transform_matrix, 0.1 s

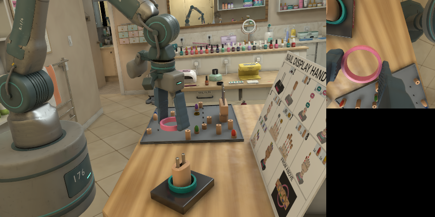R 476 15 1014, -9 8 -99, -83 54 12, 66. Camera 688 -659 1291, -29 90 -33, 96 27 -10
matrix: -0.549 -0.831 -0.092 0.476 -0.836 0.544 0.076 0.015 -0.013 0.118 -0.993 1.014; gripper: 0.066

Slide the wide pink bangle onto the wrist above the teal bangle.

matrix: -0.497 -0.862 -0.095 0.489 -0.867 0.495 0.053 -0.039 0.001 0.109 -0.994 1.019; gripper: 0.057
